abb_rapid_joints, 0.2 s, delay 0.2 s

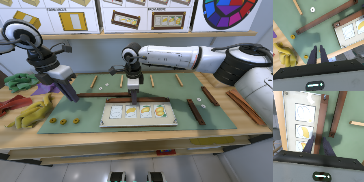R joints 95 7 -96 79 -84 87 -21, 475 13 45, 0 -1 -100, 100 3 0, 38. L joints 120 60 -112 110 -75 89 31, 419 290 117, 0 0 -100, -28 -96 0, 13. Torso joints 272. Base. Head 0 46. Camera 151 0 443, 70 0 -72, 0 -100 0
T_ROB_R: MoveAbsJ [94.9,7.4,-95.5,78.8,-84.4,86.7,-20.6], vmax, fine, tool0;
T_ROB_R: g_MoveTo 38.3;
T_ROB_L: MoveAbsJ [120.0,59.7,-112.1,110.4,-74.6,88.8,31.4], vmax, fine, tool0;
T_ROB_L: g_MoveTo 13.5;
Set_torso [272.4];
Set_base [0.0,0.0,0.0];
Set_head [0.1,45.7];

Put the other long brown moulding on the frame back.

T_ROB_R: MoveAbsJ [97.6,14.7,-94.5,86.2,-82.6,88.5,-9.8], vmax, fine, tool0;
T_ROB_R: g_MoveTo 43.3;
T_ROB_L: MoveAbsJ [114.2,49.8,-111.3,102.2,-75.2,84.5,7.2], vmax, fine, tool0;
T_ROB_L: g_MoveTo 43.5;
Set_base [-0.2,0.0,0.0];
